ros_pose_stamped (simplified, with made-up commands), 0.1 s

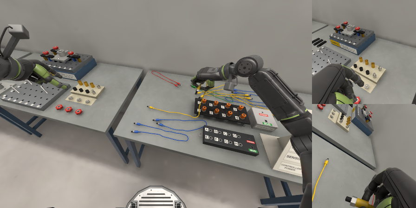R 559 -211 228, 22 5 -97, 56 81 17, 1, tips 18 34 106, 19 57 108, 7 45 63, -10 43 56, -21 42 51. L 471 363 337, 30 -36 -88, -76 -64 0, 48, tips 15 -4 124, 15 -90 125, 7 -44 75, -10 -40 66, -21 -39 59. Base. Head 0 48. Camera 102 1 618, 67 0 -75, 0 -100 0
right_pose: {position: {x: 0.5588, y: -0.2114, z: 0.2281}, orientation: {x: 0.301, y: 0.947, z: 0.059, w: 0.100}}
right_gripper: {position: 0.0015}
right_thumb: {thumb_x: 0.0177, thumb_y: 0.0342, thumb_z: 0.1060}
right_index: {index_x: 0.0192, index_y: 0.0566, index_z: 0.1075}
right_middle: {middle_x: 0.0067, middle_y: 0.0447, middle_z: 0.0630}
right_ring: {ring_x: -0.0099, ring_y: 0.0427, ring_z: 0.0562}
right_little: {little_x: -0.0213, little_y: 0.0416, little_z: 0.0511}
left_pose: {position: {x: 0.4712, y: 0.3632, z: 0.3367}, orientation: {x: 0.880, y: -0.409, z: 0.217, w: 0.104}}
left_gripper: {position: 0.0483}
left_thumb: {thumb_x: 0.0148, thumb_y: -0.0036, thumb_z: 0.1237}
left_index: {index_x: 0.0152, index_y: -0.0901, index_z: 0.1249}
left_middle: {middle_x: 0.0066, middle_y: -0.0437, middle_z: 0.0746}
left_ring: {ring_x: -0.0095, ring_y: -0.0403, ring_z: 0.0662}
left_little: {little_x: -0.0211, little_y: -0.0393, little_z: 0.0595}
base: {forward: 0.0000, left: 0.0000, turn_left: 0.000}
head: {pan: 0.000, tilt: 0.839}

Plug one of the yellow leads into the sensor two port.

right_pose: {position: {x: 0.5577, y: -0.2335, z: 0.2270}, orientation: {x: 0.243, y: 0.955, z: 0.066, w: 0.155}}
right_gripper: {position: 0.0000}
right_thumb: {thumb_x: 0.0196, thumb_y: 0.0485, thumb_z: 0.0984}
right_index: {index_x: 0.0214, index_y: 0.0427, index_z: 0.0991}
right_ring: {ring_x: -0.0100, ring_y: 0.0432, ring_z: 0.0558}
right_little: {little_x: -0.0217, little_y: 0.0415, little_z: 0.0506}
left_pose: {position: {x: 0.4712, y: 0.3632, z: 0.3367}, orientation: {x: 0.880, y: -0.409, z: 0.217, w: 0.103}}
left_gripper: {position: 0.0482}
left_thumb: {thumb_x: 0.0148, thumb_y: -0.0035, thumb_z: 0.1237}
left_middle: {middle_x: 0.0066, middle_y: -0.0437, middle_z: 0.0747}
left_ring: {ring_x: -0.0095, ring_y: -0.0404, ring_z: 0.0664}
left_little: {little_x: -0.0206, little_y: -0.0396, little_z: 0.0598}
head: {pan: -0.001, tilt: 0.837}
